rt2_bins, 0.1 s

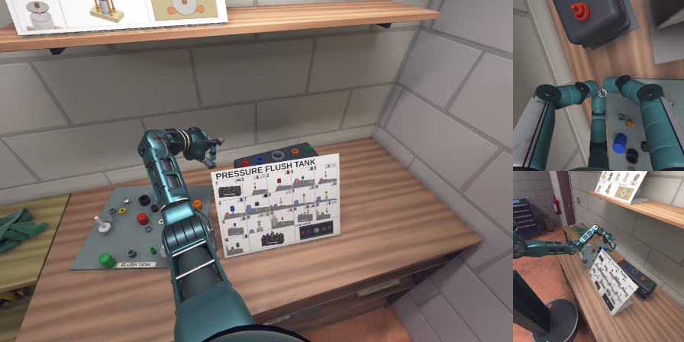R 708 158 218, 38 -28 -88, -72 52 -47, 8, tips 0 -9 150, 13 8 152, -11 6 152. Base. Camera 112 1 751, 71 0 -70, 0 -100 0

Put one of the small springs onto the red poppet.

0 135 111 128 127 128 133 255 128 128 128 128 128 128 128 128 128 128 128 128
